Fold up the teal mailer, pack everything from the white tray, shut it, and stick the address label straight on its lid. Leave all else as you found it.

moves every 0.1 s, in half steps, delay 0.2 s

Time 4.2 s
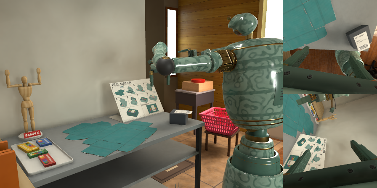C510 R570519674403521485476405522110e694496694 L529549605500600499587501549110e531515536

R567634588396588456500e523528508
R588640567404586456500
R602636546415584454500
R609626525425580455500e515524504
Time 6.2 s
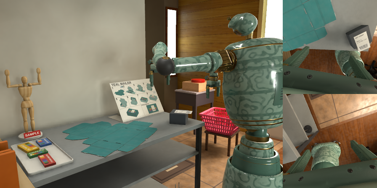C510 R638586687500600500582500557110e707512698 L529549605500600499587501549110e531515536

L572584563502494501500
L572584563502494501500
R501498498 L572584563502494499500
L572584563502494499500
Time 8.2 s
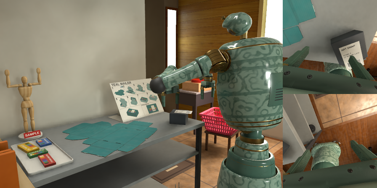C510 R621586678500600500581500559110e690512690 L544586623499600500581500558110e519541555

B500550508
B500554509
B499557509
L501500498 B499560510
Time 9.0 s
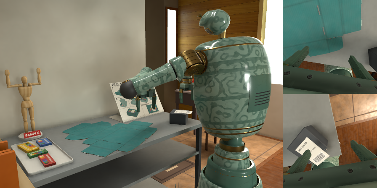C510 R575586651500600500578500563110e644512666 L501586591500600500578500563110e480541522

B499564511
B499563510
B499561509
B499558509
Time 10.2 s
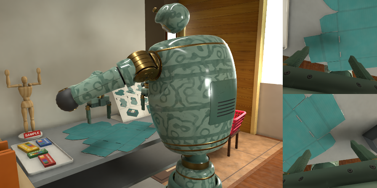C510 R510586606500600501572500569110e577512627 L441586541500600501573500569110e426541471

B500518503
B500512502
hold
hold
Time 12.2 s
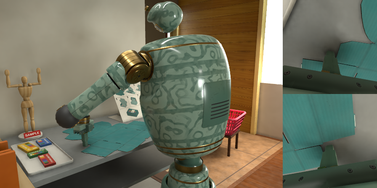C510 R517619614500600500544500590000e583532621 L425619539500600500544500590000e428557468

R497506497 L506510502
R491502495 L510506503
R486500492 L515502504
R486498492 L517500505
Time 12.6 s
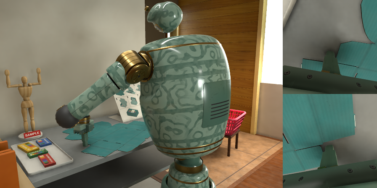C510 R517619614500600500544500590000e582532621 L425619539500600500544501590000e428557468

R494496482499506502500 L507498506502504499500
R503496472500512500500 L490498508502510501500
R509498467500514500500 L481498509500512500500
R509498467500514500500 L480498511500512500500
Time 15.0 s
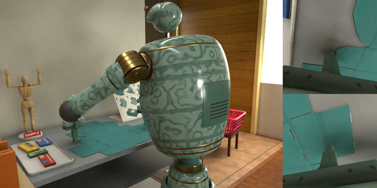C510 R502612608500600500572500569000e569531620 L408618550500600500572500570000e428555481

R432514575 L501504498
R453526552 L501504498
R476530529
R494528509 L500502500
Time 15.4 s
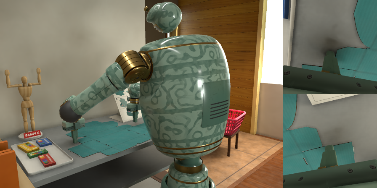C510 R488614623501600499572500569000e557533615 L408619550500600500572500570000e428555481

R499522502 L500504500
R500516500 L500506500
hold
R500504500
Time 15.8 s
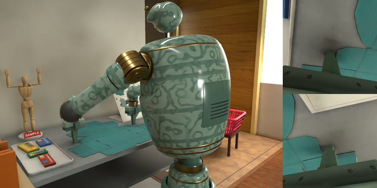C510 R486619625500600500572500569000e552537612 L408619550500600500572500570000e428556481

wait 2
R494476500500496500500 L507478489500496500500
R487456501500492500500e495470509 L511458480500492500500
R489476501500494500500 L509476484
R498516499 L505516491
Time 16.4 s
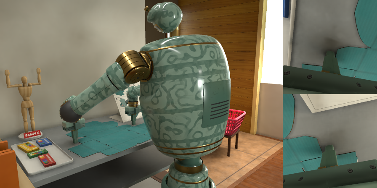C510 R485616626500600500571500571000e552534613 L409616549500600500570500571000e427554478

R500528500 L502528499
R500518500 L500518500
R500510500 L501510498
R502510499 L501510498
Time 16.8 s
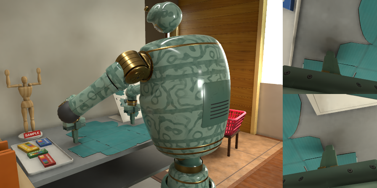C510 R484618626500600500569500572000e550536611 L410618548500600500569500572000e428556478

hold
L500506500
hold
hold
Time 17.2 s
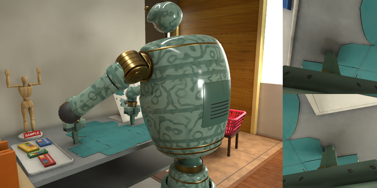C510 R484619626500600500569500572000e550537610 L410619547500600500569500572000e428556478

R496502493 L507504506
R489500487 L513502512
R488500484 L517502515
R492500492 L511502511
R497496495 L507498506502500499500
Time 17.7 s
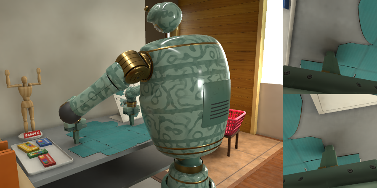C510 R483619624500600500569499572000e549537610 L412619549500600499569501572000e428556479

R499488498497500503500 L505490503505500497500
R497476495494500507500 L505478503507500496500
R496466493492498508500 L507466506508500492500
R492462492491498510500 L510462509509500490500
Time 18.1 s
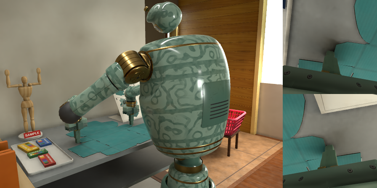C510 R483617624499600499569502572000e550536611 L412617549501600502569498572000e428556478

R489462489491500510500 L511462511509500490500
R487464486491500510500 L515464514511500490500
R489470487489500510500 L511470511511500490500
R507496506489500510500 L494496492508500492500
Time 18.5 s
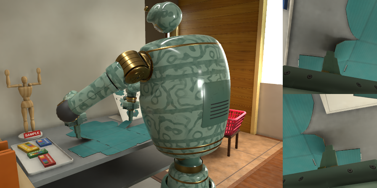C510 R481609622492599493569511572000e554533614 L414610552508599508569489572000e426553477

R526524526492500508500 L474524474508500492500
R521542520494500507500 L479542478508500494500
R505544505497500505500 L495542495505500495500
R499528498 L502528501
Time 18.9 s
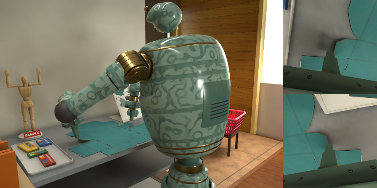C510 R484613625487598486568519571000e558537614 L411613549514598514568481571000e426555472

hold
R502500501
hold
hold
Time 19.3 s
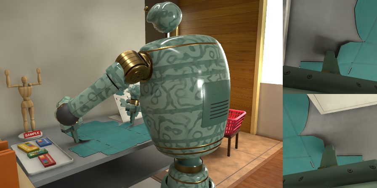C510 R483617624486598485567521571000e557539613 L411617549515598515568479571000e428556473

hold
R499504496498502501500 L509506506502500499500
R498508493495502505500 L515508514505500497500
R494496490486500513500 L516496517514500487500
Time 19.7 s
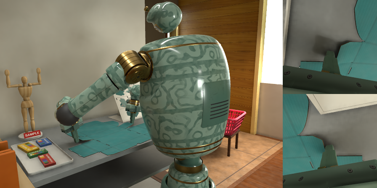C510 R483617624485598485568521570000e557539613 L412617549515598516568478570000e428556473

R491478487478500521500 L513478514522500479500
R486468484474500526500 L515470514526500474500
R482468481474500526500 L518470517526500474500
R477468477477500525500 L523468523525500478500
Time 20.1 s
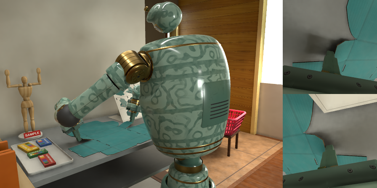C510 R482614622473592471564539566000e562541614 L415614552528592528564460566000e428557471

R474466474480500520500 L525466523520500480500
R470472467489500511500e496496501 L532470529511500489500
R465482462497500503500e482490499 L538480537502500499500
R463490461505500495500 L541490540497500505500
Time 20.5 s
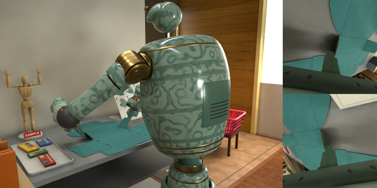C510 R476607616461582459557557559000e563543614 L420608558539582541557443559000e429558470

R461496459508500492500 L541496540492500506500
R461506459511500489500 L540506538489500510500
R463516461514500487500 L538516537486500515500e514508547
R466524464517500484500 L534526534483500518500
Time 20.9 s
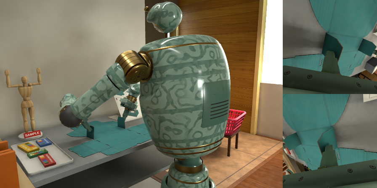C510 R468607608465587464560550562000e556541612 L428607567535586536560449562000e430559477

R471532469517500482500 L531532531483500518500
R476536475517500484500 L525534523486500515500
R482534481513500489500 L518532517489500511500
R492520490 L510520509494500507500
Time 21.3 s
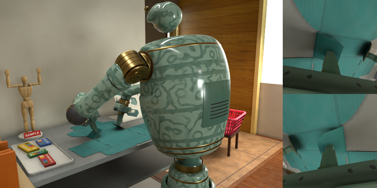C510 R461613601476594475565535567000e543540605 L435614573524594525565465567000e434560488

hold
hold
R500500500
hold
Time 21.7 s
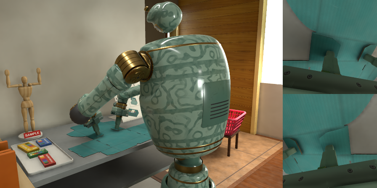C510 R460616600478595478566531568000e541541603 L436616574521595522566469568000e435561491

R503494503501500498500 L499494496
R520466520503500497500 L482468481497500503500
R539440539506500493500 L461440461492500506500
R556442554511500490500 L447442444489500510500
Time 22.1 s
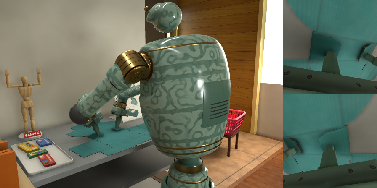C510 R462613601479595478566530569000e542539605 L435614573520595522566470569000e433560489

R561460558514500487500 L440460438486500513500
R541480540509500490500 L459480458
R515492514 L485492486
hold
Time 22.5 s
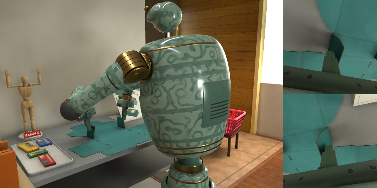C510 R472604612486598486568520571000e550532612 L424605562514598515568480571000e427553483

hold
hold
hold
hold
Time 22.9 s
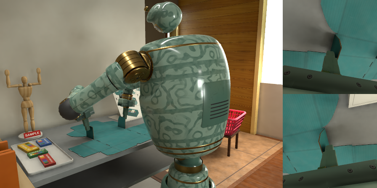C510 R472604612486598486568519571000e550532612 L424605562514598514568480571000e427553483

R501498498
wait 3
R550502484503500497500e541486523 L515502450497500505500
R599504469508500492500 L531504401492500508500
R618506455508500492500 L544506383492500508500
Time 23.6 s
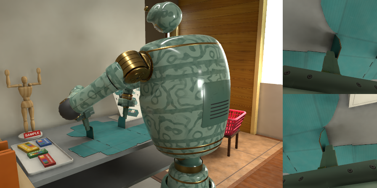C510 R472604612487598486568519571000e550532612 L424605562514598514568480571000e427553483

R615512448508500492500 L551512385492500508500
R612518445507500489500 L555518388490500508500e503492412
R609518440507500489500 L560520392490500506500
R610518438507500489500 L562520392490500506500
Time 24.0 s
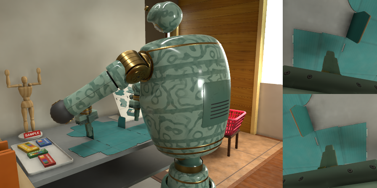C510 R497607603492599493569510571000e571528621 L434607537506599508569490572000e425551458

R605520441507500489500 L559520396490500508500
R580530457506500493500 L544530421492500506500
R551540470503500495500 L530540448495500503500
R525536484 L515536475
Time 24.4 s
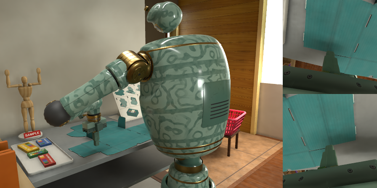C510 R520611591498600499570502572000e582529622 L446611515501600502569498572000e427548444

R508526494 L505526491
R502518501 L501518498
R500514500 L500514500
R500508500
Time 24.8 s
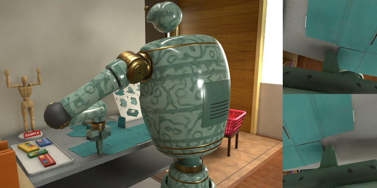C510 R524618589500600500570500572000e582533621 L449618511500600500569500572000e429550443

hold
hold
R494500492 L509506506
R487500486 L513502512
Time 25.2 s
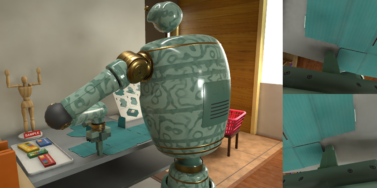C510 R524619589500600500570500572000e582533620 L449619511500600500569500572000e429550443

R487498488 L515502514
R491498494 L509502513
R497494497 L506498508
R499488498498500501500 L503492503503500497500
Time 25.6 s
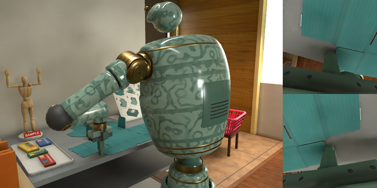C510 R522619586500600500570500572000e579534620 L451619512500600500569500572000e429552445

R497478495494500507500 L505478503506500493500
R496468493492500508500 L507466506508500492500
R492462490491500510500 L510462509510500492500
R489464489491500510500 L512464509511500490500
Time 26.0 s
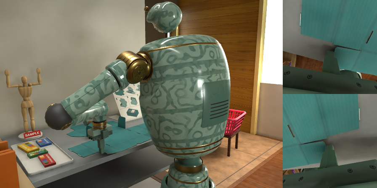C510 R522615586497600497570504572000e582532621 L451615513503600503569496572000e428549444

R487464486489500510500 L515464512511500490500
R489470487489500510500 L513470512509500490500
R509498506491500510500 L493496494509500490500
R526526526492500508500 L473524476508500492500
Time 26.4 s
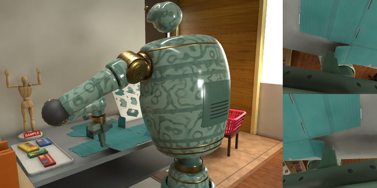C510 R520608584491599490569514571000e585529622 L454608515509599509569487571000e427545442

R521542520494500507500 L481542478508500494500
R505544505497500505500 L495544495505500495500
R498528499 L502528501
R501508498 L500510500
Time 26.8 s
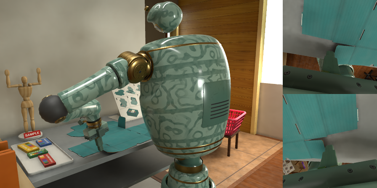C510 R523615587486598486568520570000e593533620 L450615512514598514568480571000e428543436

hold
hold
R495506495498500501500 L503504505502502499500
R489508489495500505500 L506508510505502495500
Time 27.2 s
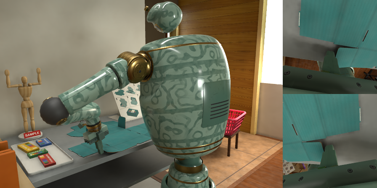C510 R523616587485598485568521570000e593534620 L450617512515598515568479571000e429543436

R487494486486500513500 L509496513514500487500
R488478484478500521500 L513478514522500479500
R486472484474500526500 L517468515526500474500
R484472481474500526500 L520468518526500474500
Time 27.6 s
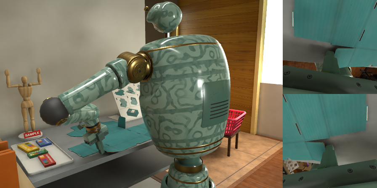C510 R521615585477594476566533567000e597535619 L452616514523594524566467567000e429541434

R479470478477500525500 L521468522525500478500
R475464477482502522500 L522466525520500480500
R471470469489500511500e489498503 L531472531511500489500
R465480462498500501500 L538482535503500497500
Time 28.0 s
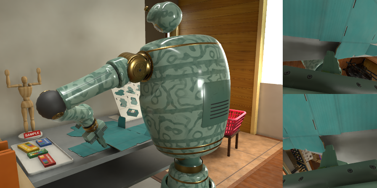C510 R516609580461584461559555560000e603535618 L456609519539584539558445560000e429536430

R461492461503500495500 L542490538497500503500
R461498461508500492500 L541496540492500508500
R461506461511500489500 L541506540489500511500
R463514461514500487500 L538516537486500515500
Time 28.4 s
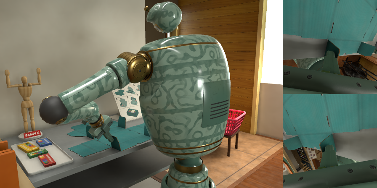C510 R510606573462584461559554560000e596536619 L463606526538584539559445560000e429542434

R466524466517500484500 L535526532483500516500
R469532469519500482500 L532530529483500518500
R476536475516500486500 L526534526485500517500
R482532481511500489500 L520532520489500511500
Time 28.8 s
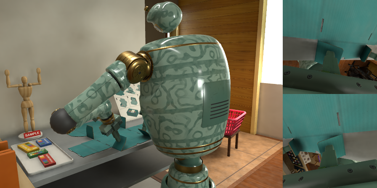C510 R501611565473593473565538566000e574539618 L472611535527592527565462566000e432558452

R492520490 L510520509494500507500
L504506501
R500500500500500500500
hold
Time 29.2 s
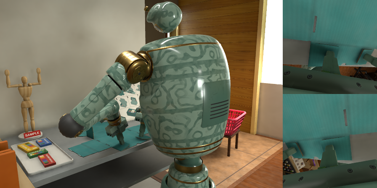C510 R499616562478595478567531568000e567541615 L474616537521595522567469568000e434563458

hold
R503494503 L497496495
R520466520503500497500 L480468480495500503500
R540440538506500493500 L461440461492500506500
R556444552511500490500 L447444444489500510500
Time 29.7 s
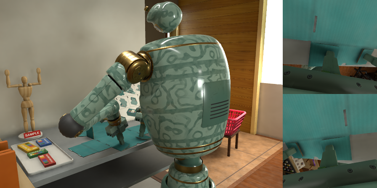C510 R499616562478595478567531568000e567541615 L474616537522595522567469568000e434563458

R561462558514500487500 L442462439486500513500
R542480538509500490500 L461480461
hold
L499500498498500501500
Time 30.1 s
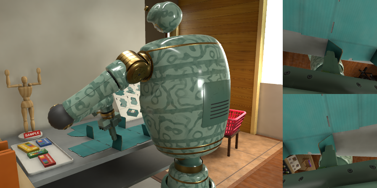C510 R510604574485598486569521570000e576529621 L463605525514598515568480570000e426550450

R500500500
hold
hold
L500498500
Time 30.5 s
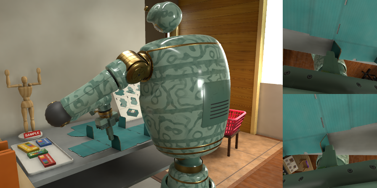C510 R511604575486598486569520570000e576529621 L462605525513598513569481570000e426550451

R499494502502496501500 L501498498
R492464514504474509500 L506500491499500502500
R477438523507450519540 L511502482497500503500
R452450516509440521540 L514502479497500503500
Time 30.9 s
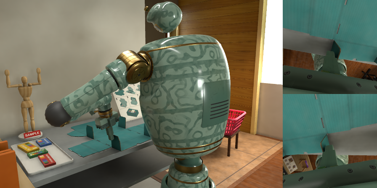C510 R510601576485598486563520575000e577527622 L462605524513598513569482570000e426550450

R425482503509440521540 L514502479497500503500
R406502494509440521540 L512504478495500503500
R400508488508440523540 L514504479495500505500
R401512482508438523540 L514502479
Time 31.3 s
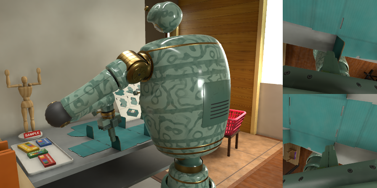C510 R498595578477596484526522594015e574525622 L465605520511599511569485571000e427550449

R405516477510438523540 L514502479497500503500
R411526468510440525500 L513504481495500505500
R418536459508440525500 L517504484495502505500
R424542451508440525500 L518504488495502505500
